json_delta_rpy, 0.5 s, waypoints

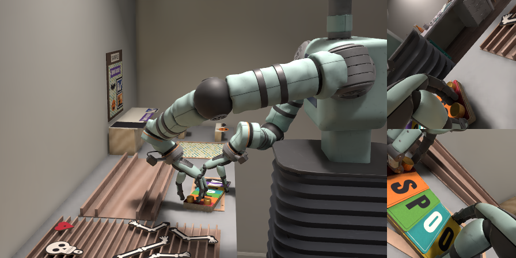R 358 -21 10, 2 0 -100, 99 -16 2, 80, tips 13 -7 104, 18 86 105, 4 86 106. L 413 110 30, 0 -1 -100, 100 -4 0, 32, tips 12 -17 104, 20 -62 106, 6 -62 106. Base. Camera 317 1202 505, 8 -97 -25, -100 -9 2

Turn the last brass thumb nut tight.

{"right": {"position": {"x": 0.1, "y": 0.4, "z": -0.9}, "rotation": {"roll": 0.0, "pitch": 0.0, "yaw": -0.1}, "grip": 0.81, "thumb": {"thumb_x": 1.4, "thumb_y": 16.2, "thumb_z": 2.8}, "index": {"index_x": -0.6, "index_y": -14.9, "index_z": 2.9}, "middle": {"middle_x": 0.0, "middle_y": -2.9, "middle_z": -0.2}}, "left": {"position": {"x": 0.7, "y": -0.5, "z": -2.0}, "rotation": {"roll": 0.0, "pitch": 0.3, "yaw": 0.1}, "grip": 0.15, "thumb": {"thumb_x": 0.2, "thumb_y": -8.8, "thumb_z": 0.0}, "index": {"index_x": 0.4, "index_y": 11.7, "index_z": -0.6}, "middle": {"middle_x": 0.0, "middle_y": 11.8, "middle_z": -0.1}}, "base": {"forward": 0.0, "left": 0.1, "turn_left": 0.0}}
